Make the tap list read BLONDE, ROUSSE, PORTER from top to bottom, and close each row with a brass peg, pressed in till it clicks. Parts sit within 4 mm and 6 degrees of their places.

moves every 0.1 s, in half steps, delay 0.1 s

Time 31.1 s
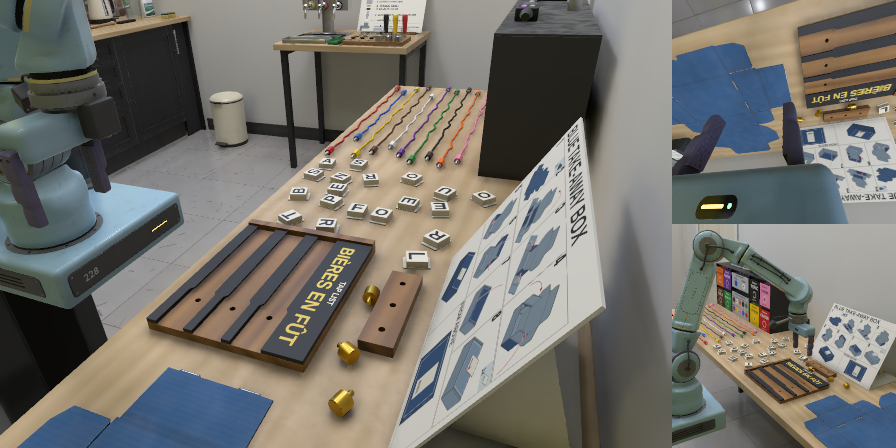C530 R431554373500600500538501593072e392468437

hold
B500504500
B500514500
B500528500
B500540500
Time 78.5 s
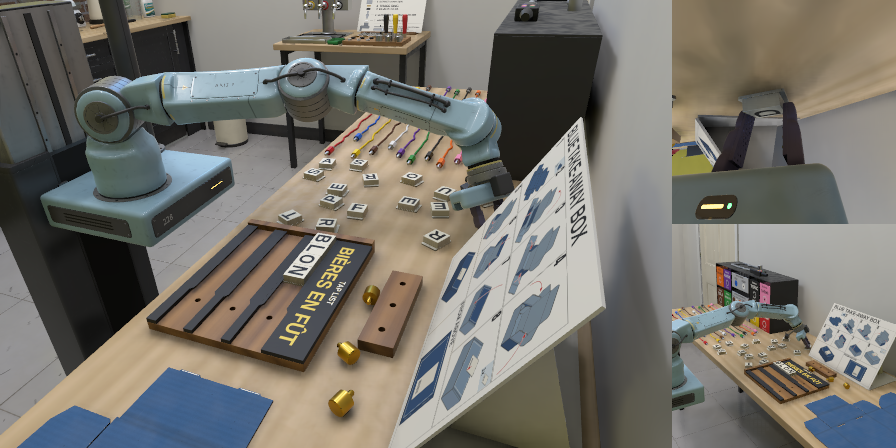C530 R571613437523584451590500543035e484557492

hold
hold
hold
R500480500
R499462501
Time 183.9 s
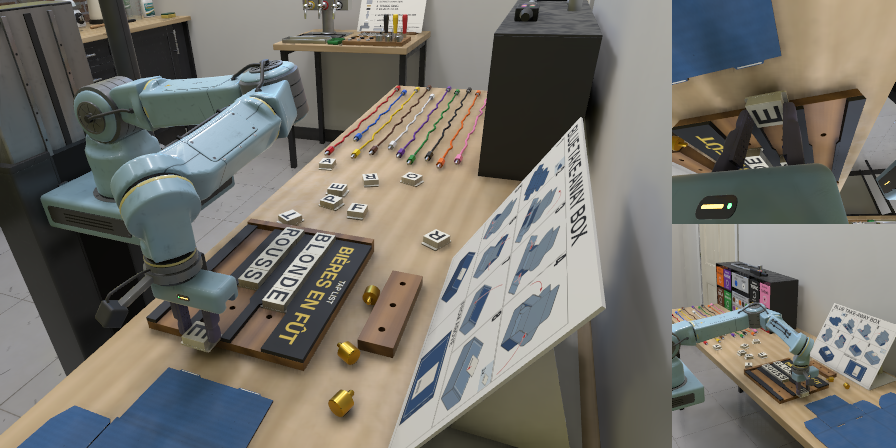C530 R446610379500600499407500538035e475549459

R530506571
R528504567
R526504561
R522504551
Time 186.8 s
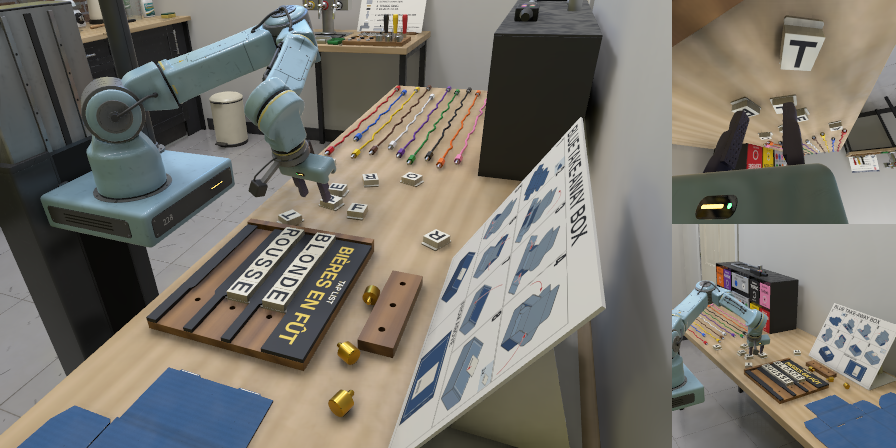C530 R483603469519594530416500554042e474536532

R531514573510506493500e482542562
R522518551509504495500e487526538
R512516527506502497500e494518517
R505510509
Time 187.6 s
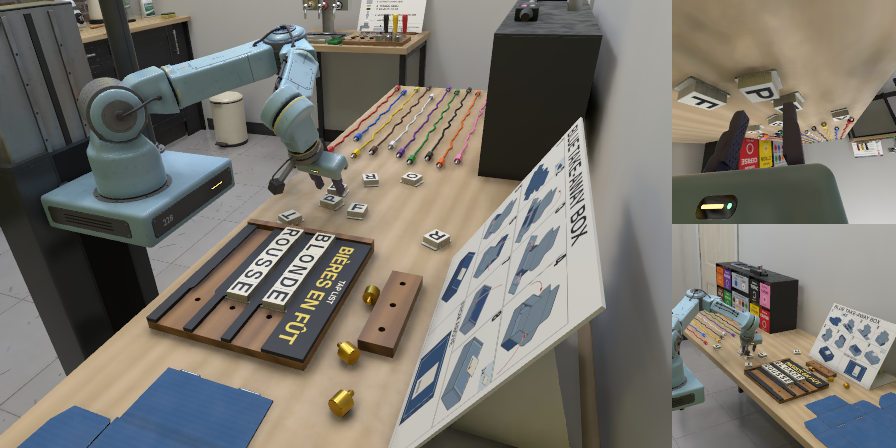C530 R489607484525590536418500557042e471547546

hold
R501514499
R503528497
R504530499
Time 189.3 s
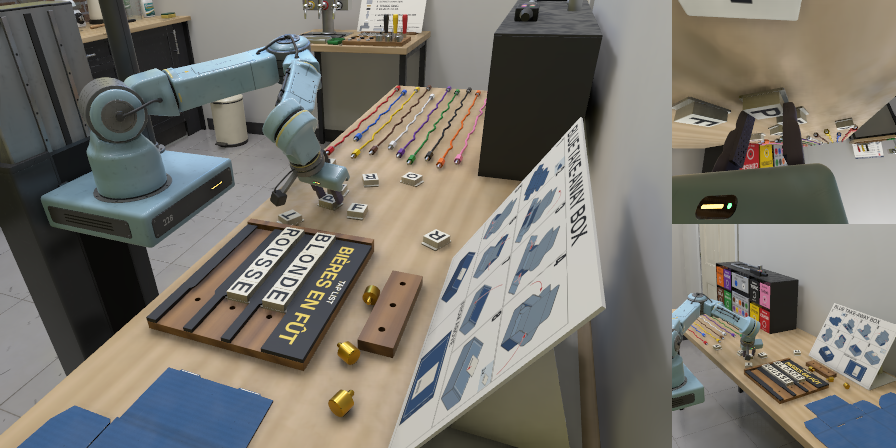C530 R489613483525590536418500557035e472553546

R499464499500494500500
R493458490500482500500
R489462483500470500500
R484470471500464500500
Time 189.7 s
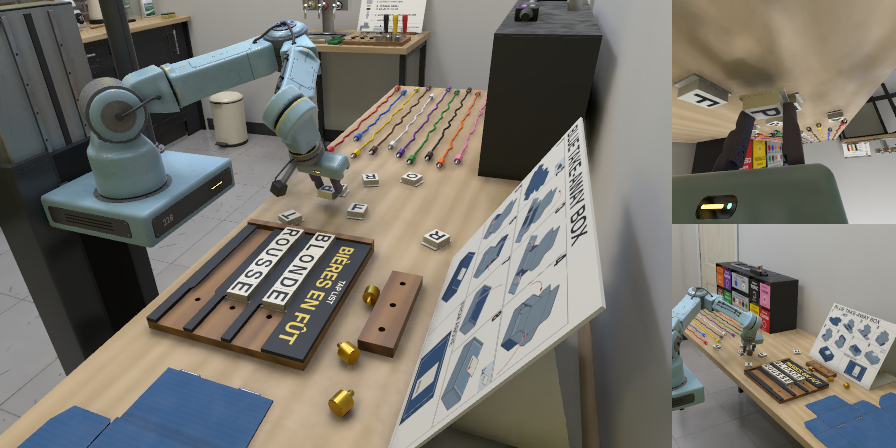C530 R488605481520590539411500546035e472541542

R481478466499462501500
R478484460499462501500
R475490460500462500500
R477494459500464500500
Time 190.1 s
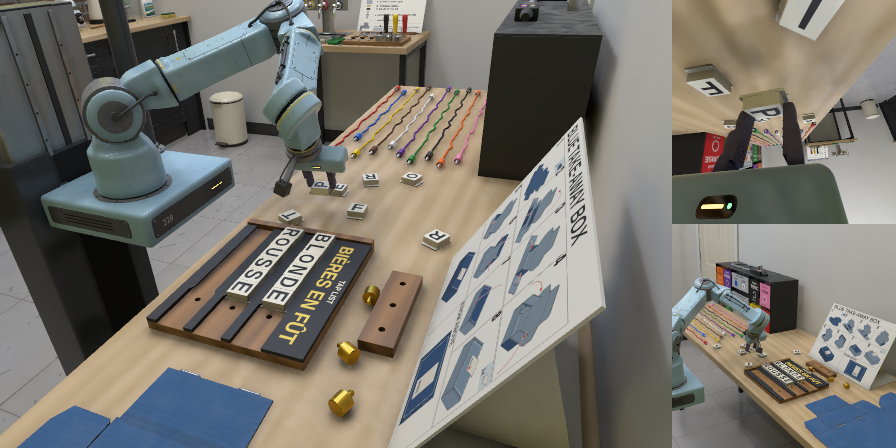C530 R483601473508590543402500518035e473530530

R477496459500464500500
R477496459500464500500
R477498456500464500500
R478500457499462499500
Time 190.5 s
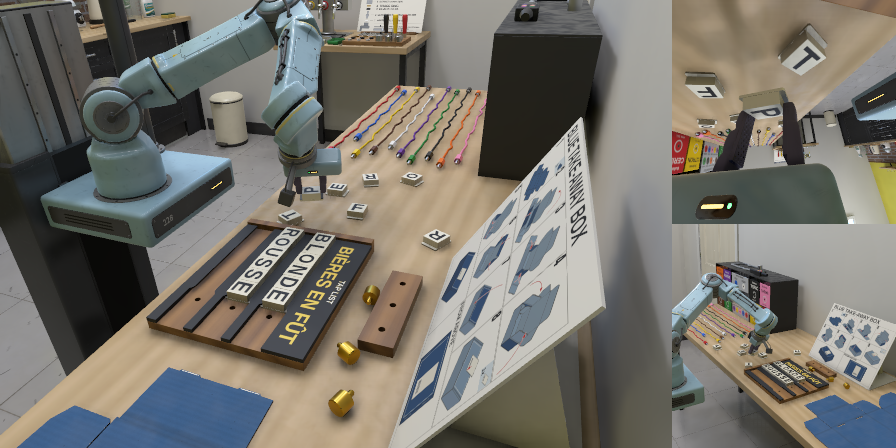C530 R478601464496590544400500491035e474525518

R475500457499462499500
R475500457500464500500
R477500456499464501500
R477500456499464501500
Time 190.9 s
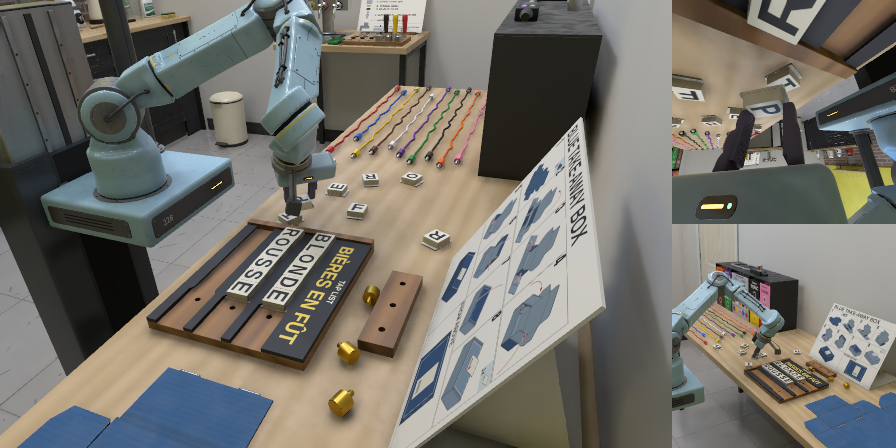C530 R473601454484590541407500463034e474522509

R478500457500462500500
R477500456500462500500
R477498456500464500500
R477500456500464500500
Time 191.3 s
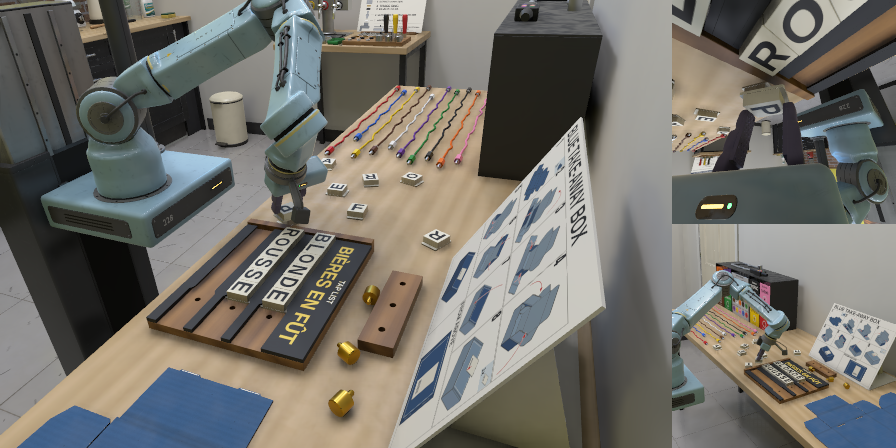C530 R468600445473590535421500438034e474521502

R478500454500462500500
R478500454499462501500
R478500457499464501500
R477500456500464500500
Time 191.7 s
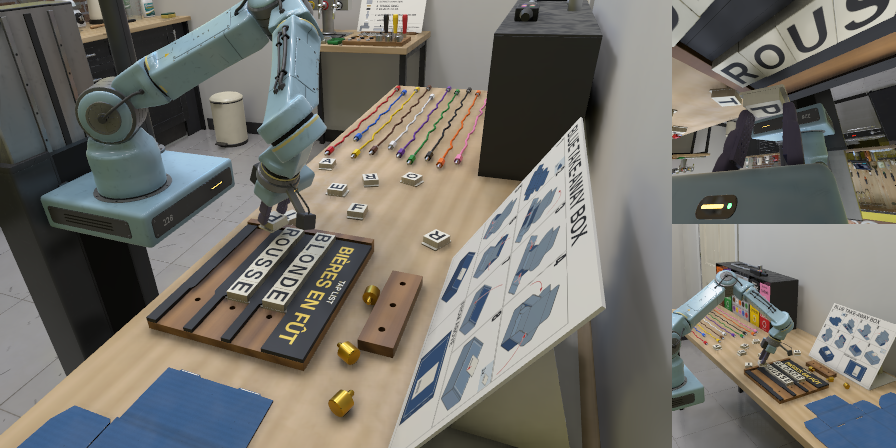C530 R463601435464590526442500418034e474520496

R478500454499464499500
R478500454499462499500
R480500456500462500500
R480500456500464500500
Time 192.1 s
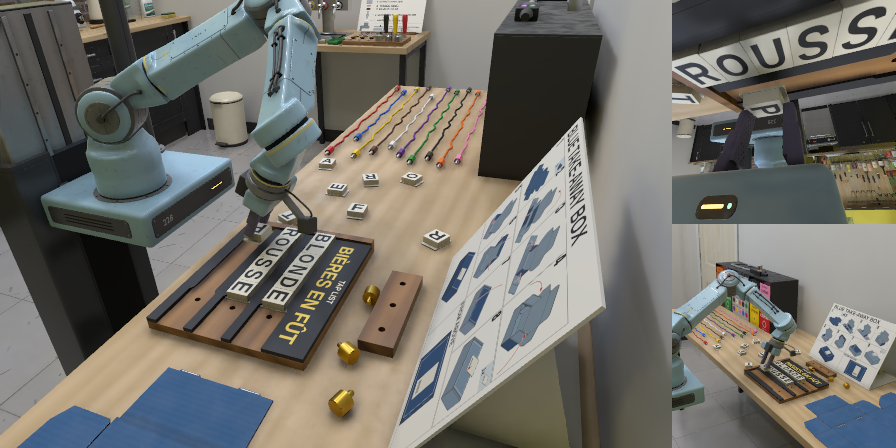C530 R458601425459590514467500405034e473519492

R480500456500464500500
R478500454499464501500
R480500453499464501500
R481500454500462500500
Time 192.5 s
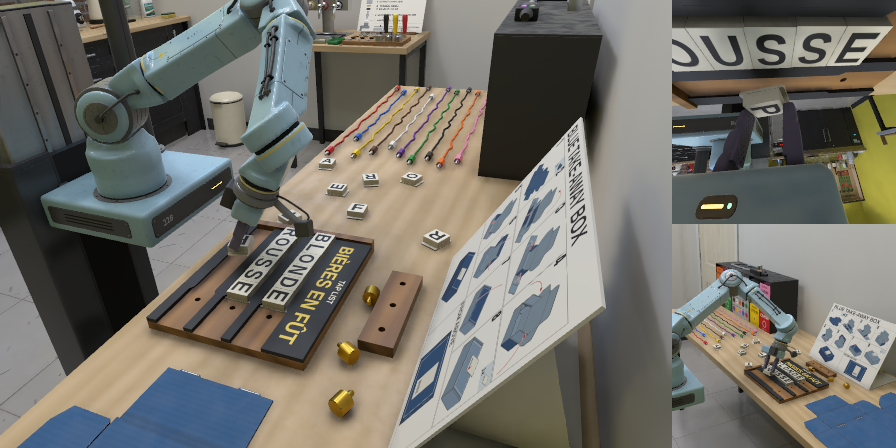C530 R454601416456590504491500400034e472518488

R480498456500462500500
R480498456499464499500
R481500454500464500500
R481500454500462500500
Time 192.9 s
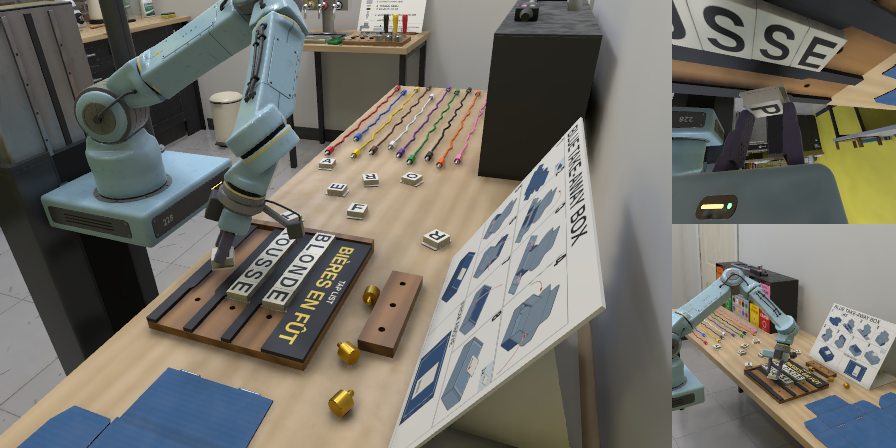C530 R449601405457590490523500403034e469515482

R481500454500462500500
R480500456500464500500
R481500454500464500500
R483500456499464499500
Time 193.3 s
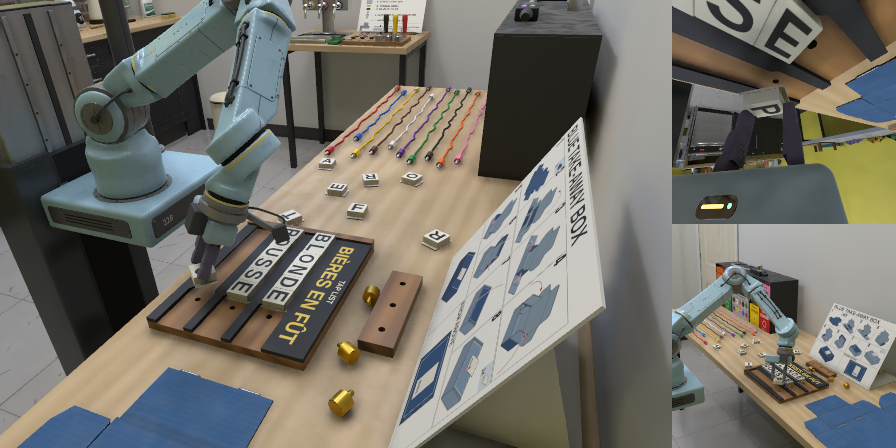C530 R445601396461590480546501411034e467512477

R481500454499464499500
R481502454500462500500
R481502457499462501500
R482504459499464501500
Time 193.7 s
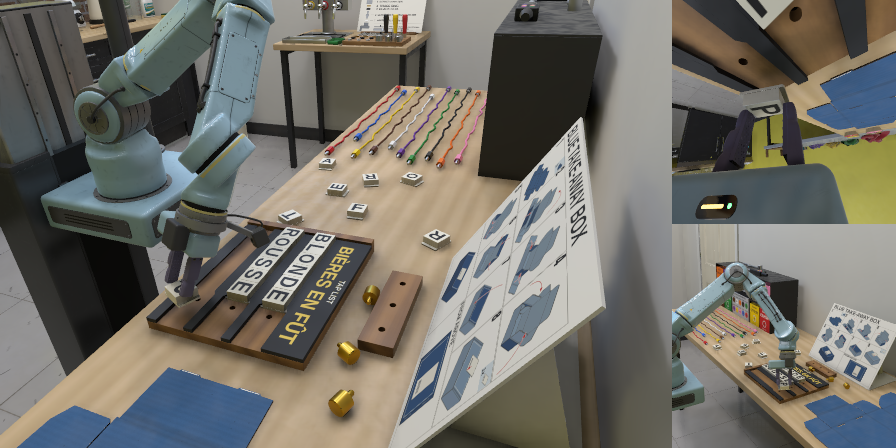C530 R440601385469590469572500431034e459506467

R484506457500464500500
R484510457500464500500
R485514462500466500500
R489518471499472499500
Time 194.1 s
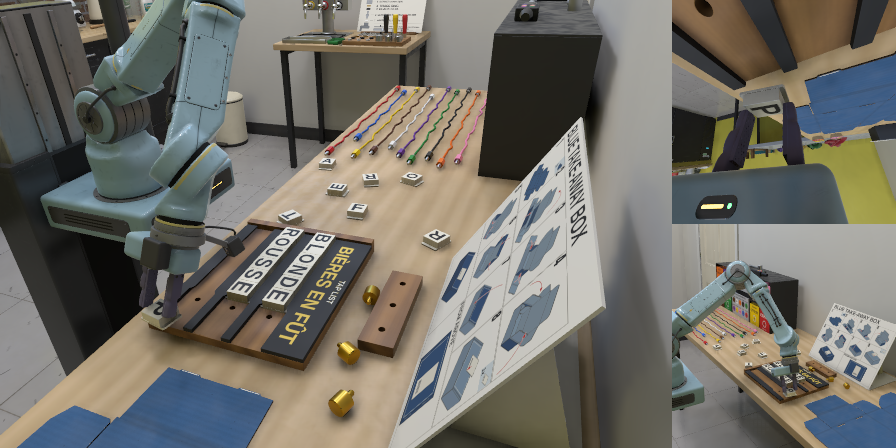C530 R437603376479590462588501453034e450502456

R493518481499478499500
R497512494500486500500
R500506500
hold
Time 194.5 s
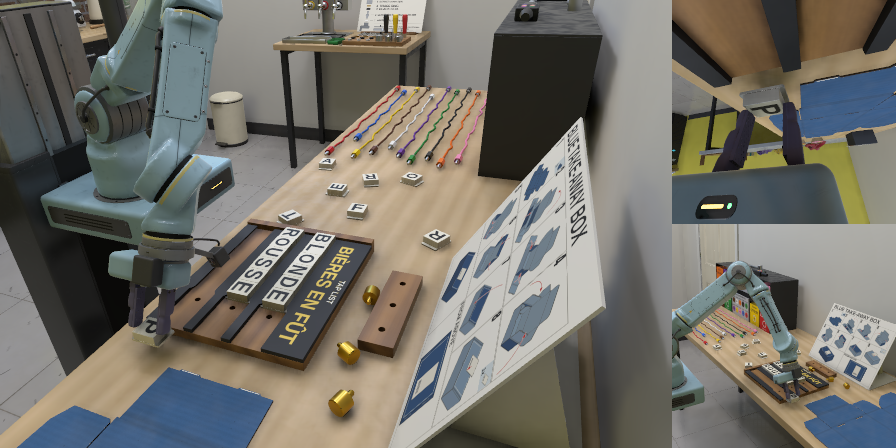C530 R436606374483590459593500463034e446501452

hold
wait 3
R503498500504500499500
R504498501506500497500
R504504504
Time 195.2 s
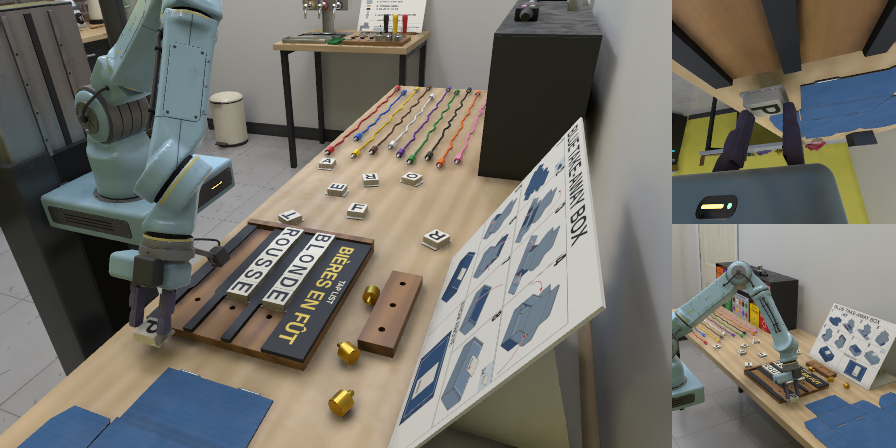C530 R436606374484590460593500463034e446501451

R505508511
R509508524
R515506536
R518506541
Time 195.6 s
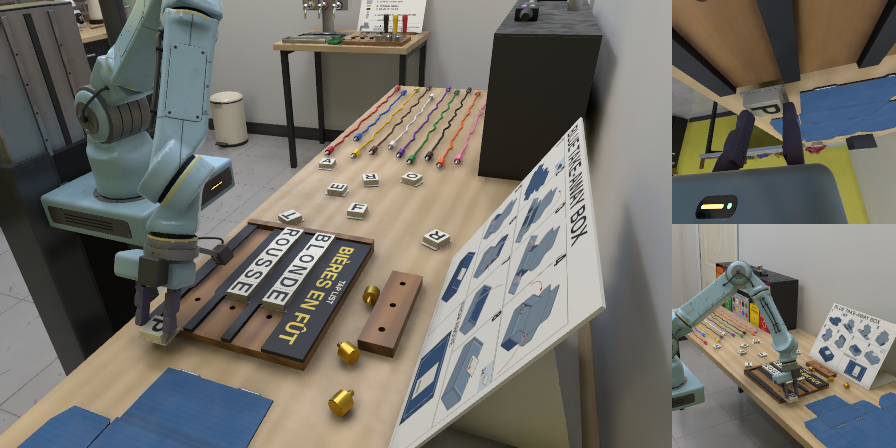C530 R438608378485591461593500463034e447500454

R515508538
R508506523
hold
hold
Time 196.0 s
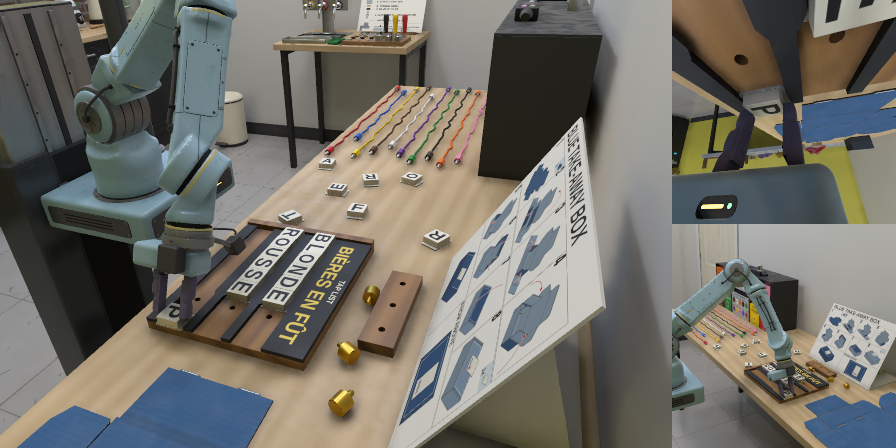C530 R440608384484591461593500463034e449500458

R500506500501500499500
hold
hold
R509506521
R520504544
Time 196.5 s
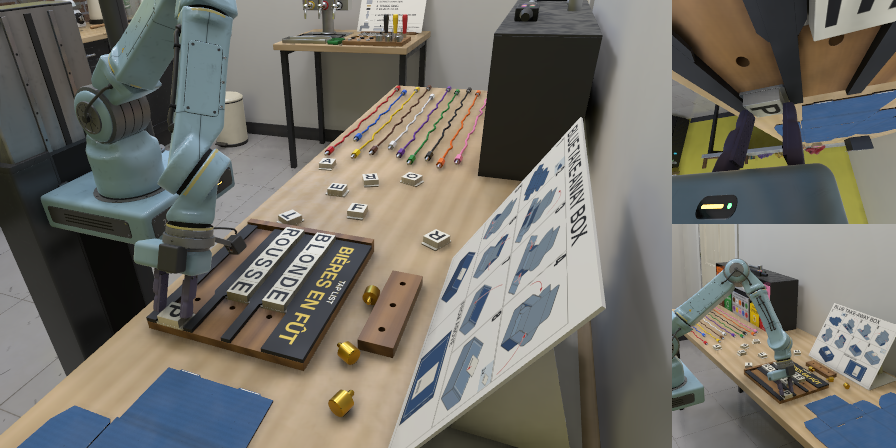C530 R441608385484591461593500463034e449499459

R530504571
R534504587
R539504598
R540504597
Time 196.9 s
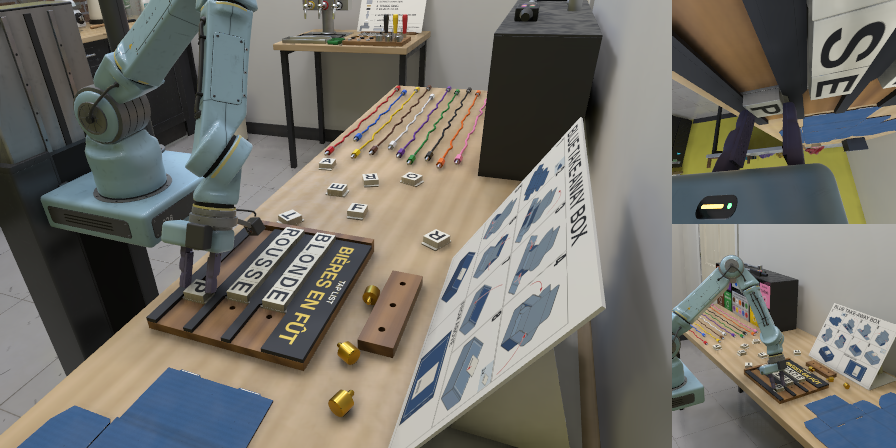C530 R447608400484591461593500463034e453498469

R540504597
R539504598
R538504597
R536504596
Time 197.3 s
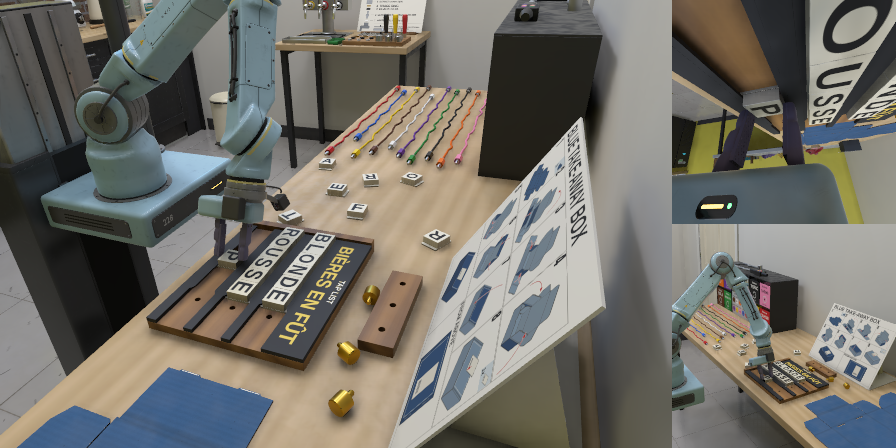C530 R457608424484591461593500463034e458497495

R536504590
R534504581
R523504556
R512504530
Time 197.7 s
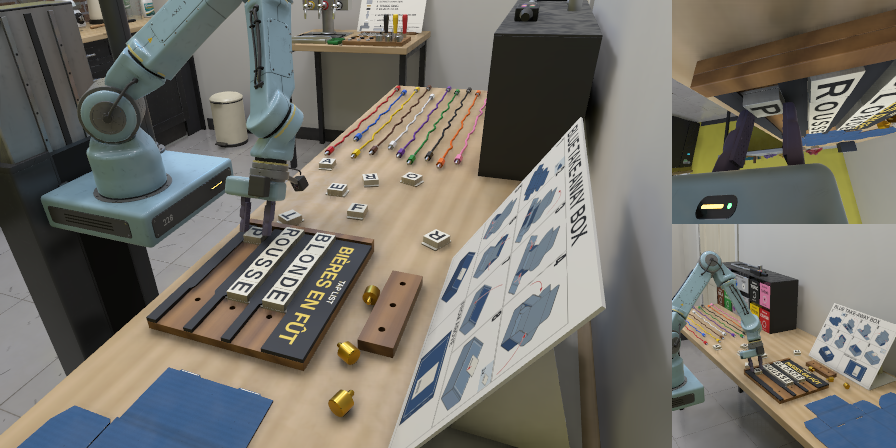C530 R464608441484591461593500463034e459499512

R505502511
R503502503501500499510
R500502500501500499507
hold
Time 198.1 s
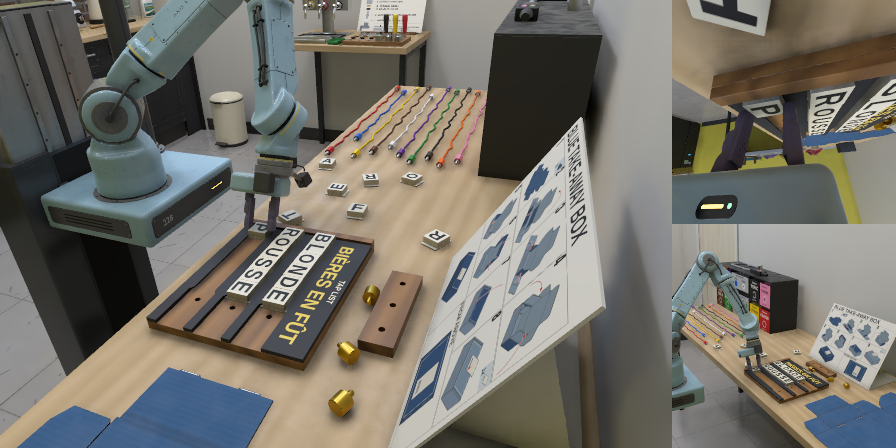C530 R464608442485591462593500463040e458499513

hold
hold
hold
R508486503501502501500
R520472512503504500500
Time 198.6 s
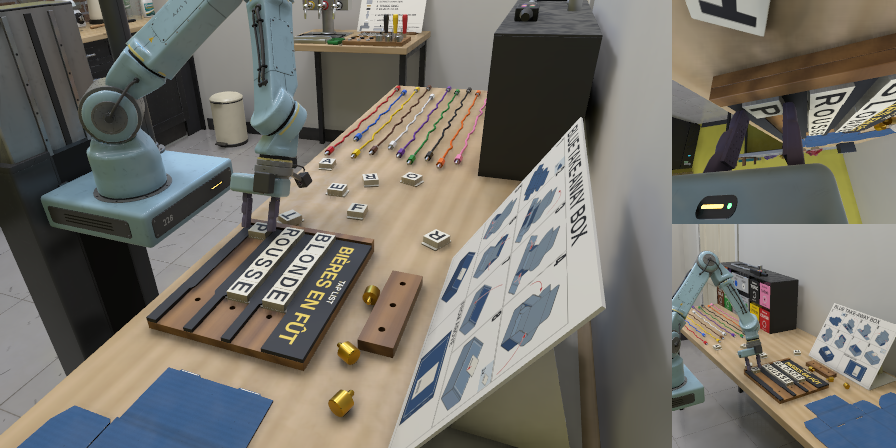C530 R465607442484591462593500462042e458498513

R546472533506506497500
R570482552510508496500
R579492562511508495500
R581498564511508495500
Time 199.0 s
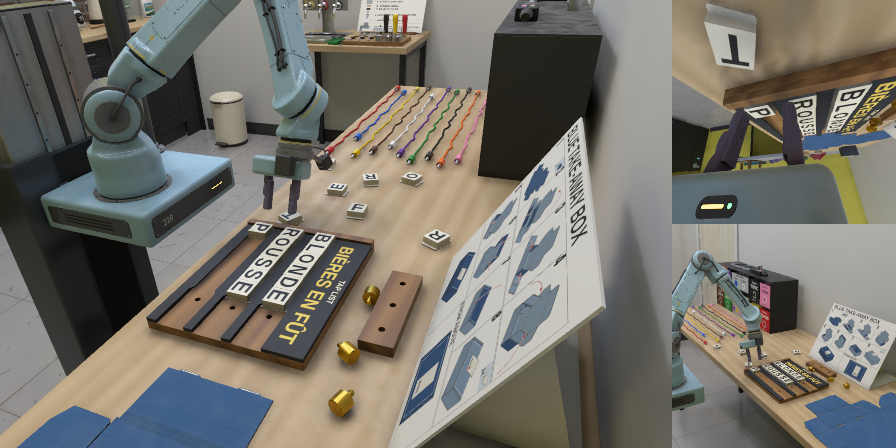C530 R476603450485593468591500458042e457498519

R582500565511508495500
R582502565511508495500
R579502562513510493500
R582502565513510493500
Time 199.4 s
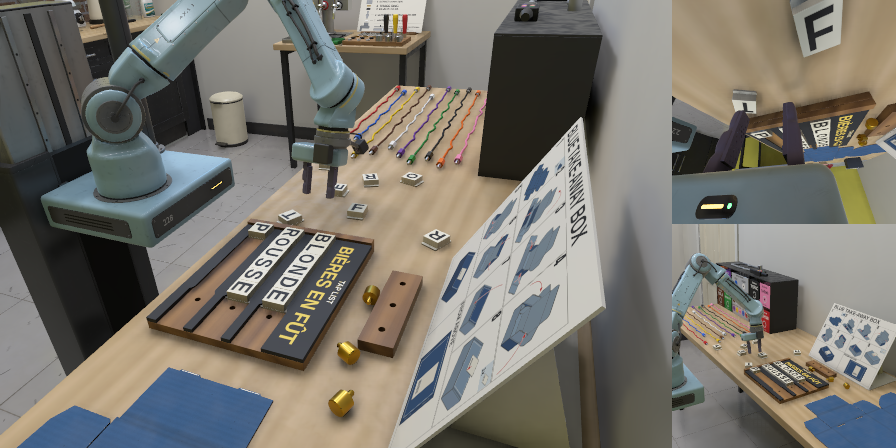C530 R496603466488597478587500451042e459504526

R581500564510508493500
R581500564510508493500
R579502562511508492500
R582502562511508492500
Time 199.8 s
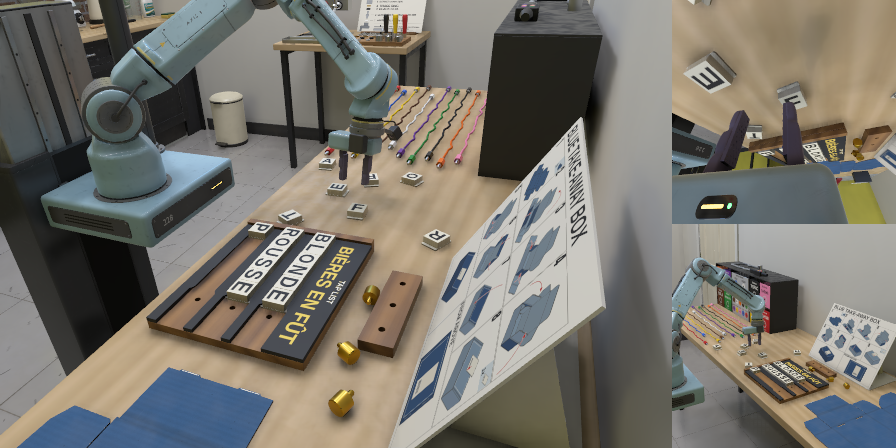C530 R514603480491599487584500445042e462509529

R584500564511508492500
R582502562511510492500
R578506561510510493500
R575510558510508493500
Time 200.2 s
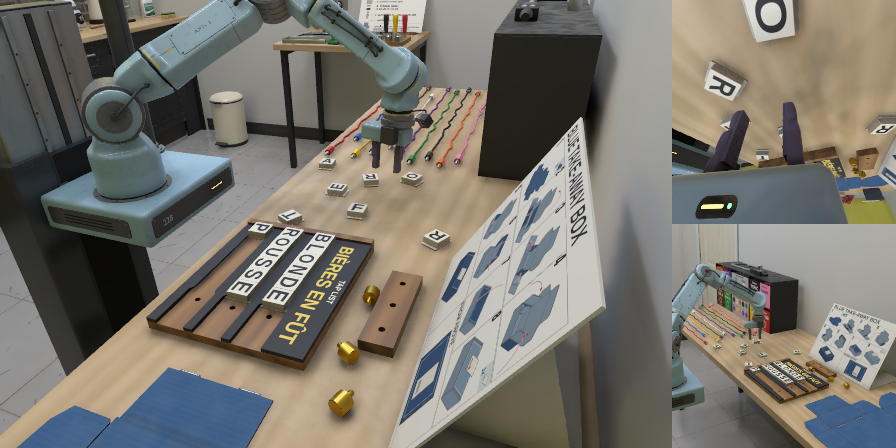C530 R530603492495600494580500440042e466515530

R561516547509506492500
R543520531506504494500
R522518515503502497500
R508512506
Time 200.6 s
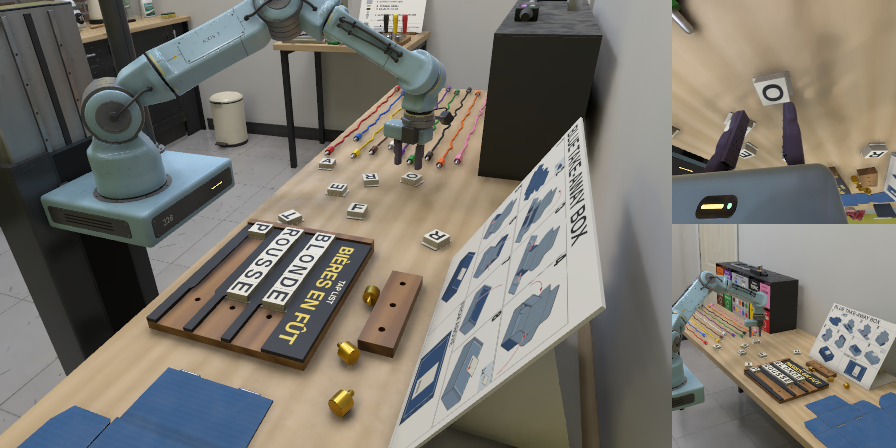C530 R542607502499600500578501437042e471524529

hold
R500502500501500499500
hold
hold
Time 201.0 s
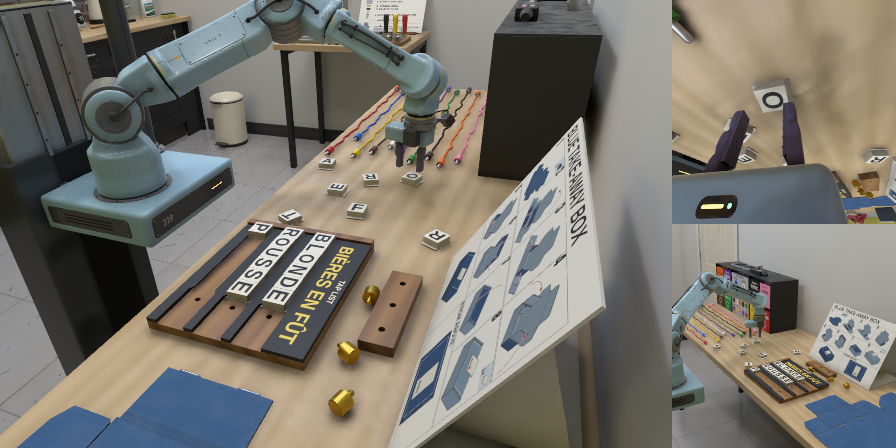C530 R542608502500600500577500437042e471525529

hold
R507514496
R513526493499502499500
R509530495
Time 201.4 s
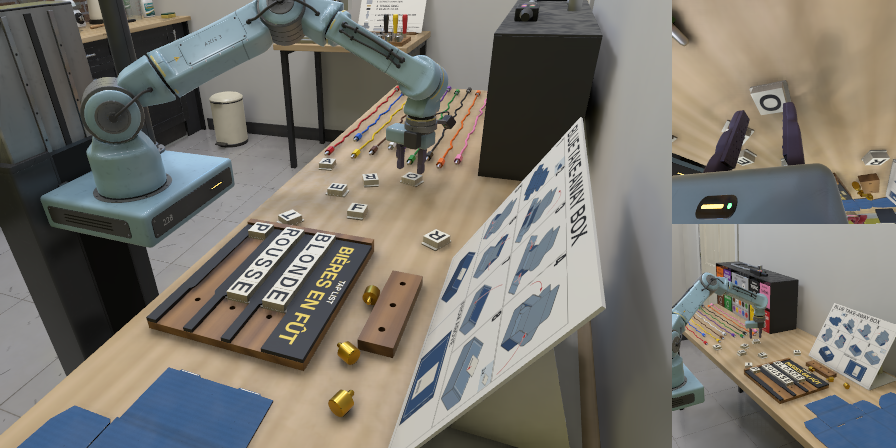C530 R544611501500600500577500436042e473528528

R501520499500500500500
R500510500
R501504499
hold
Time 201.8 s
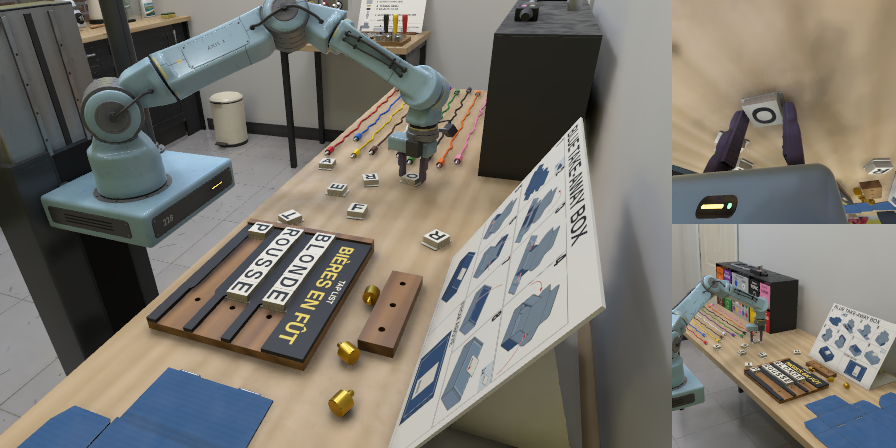C530 R544614501500600500577500436042e473530528

R500500500500500500460
R500500500500500500460
R500500500500500500460
R500500500500500500464
hold
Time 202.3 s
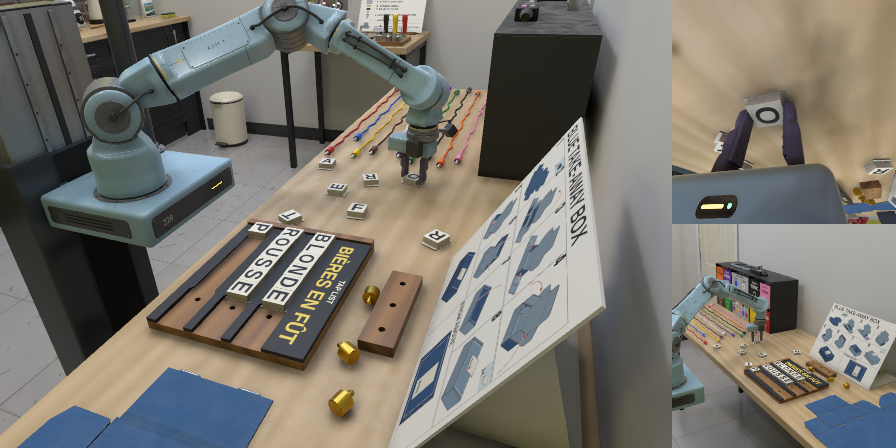C530 R544614501500600500577500436035e473530528

hold
hold
hold
R499480499e496492507
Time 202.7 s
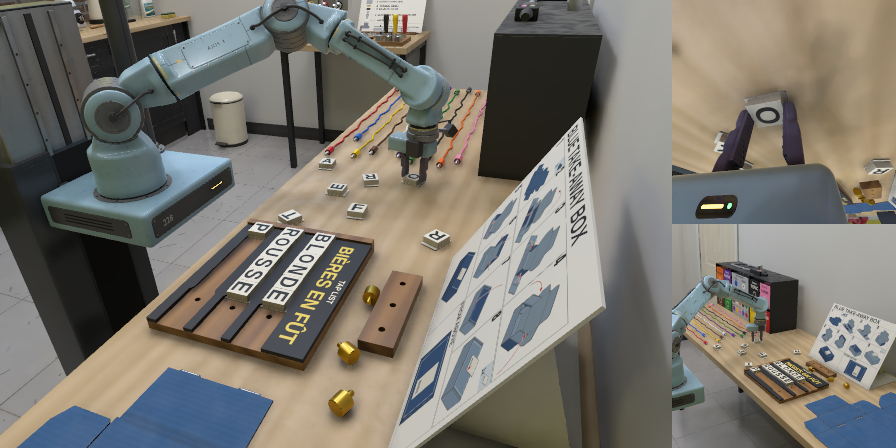C530 R544614501500600500577500436035e473530528

R494460494
R478446474500498500500
R459446448500494500500
R442460431500494500500
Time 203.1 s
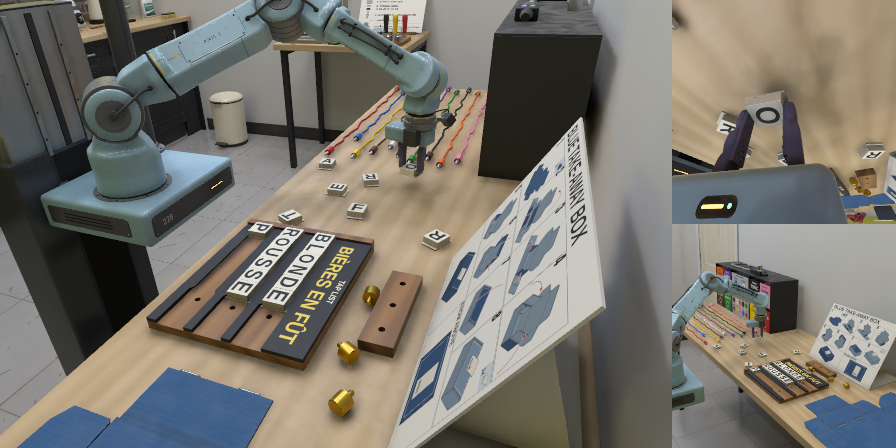C530 R541605497500600500578500437035e471525528

R434480422500494500500
R432494418499494501500
R432498418
R432500418500496500500
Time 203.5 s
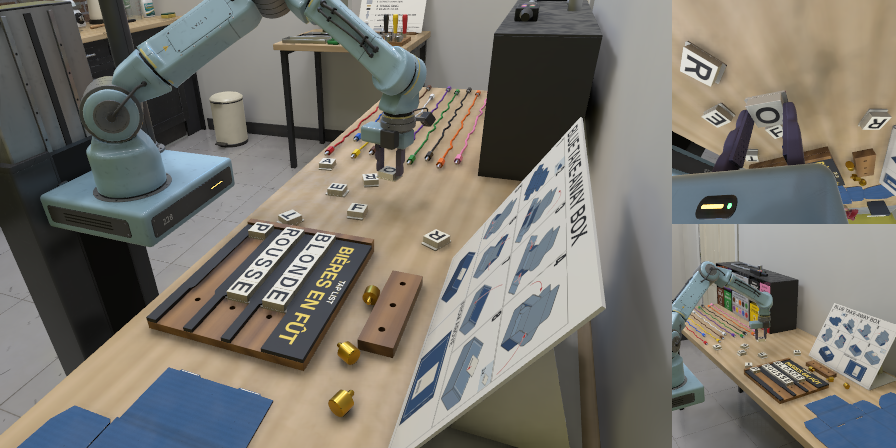C530 R525601478500600500581500441035e466510520

R431500417500494500500
R431500417500494500500
R434500419501494501500
R434500419501494501500
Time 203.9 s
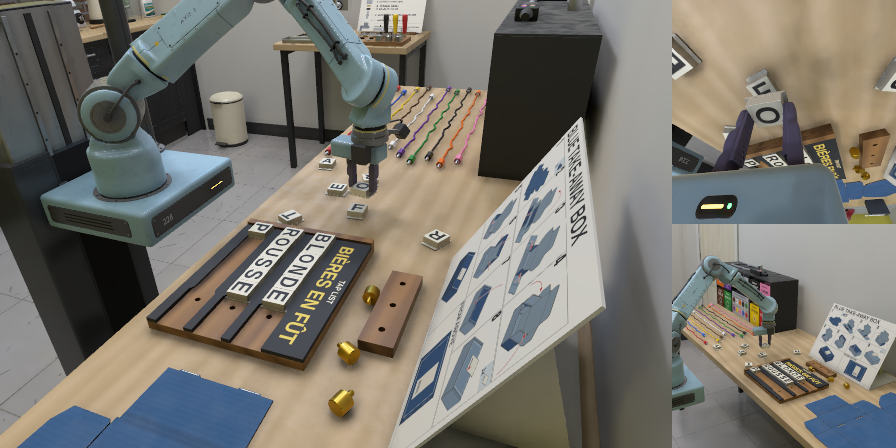C530 R509601460500600500583500445035e462502508

R432500418499494501500
R434500419499496501500e488484450
R432500418500496500500e487486446
R432500418500494500500
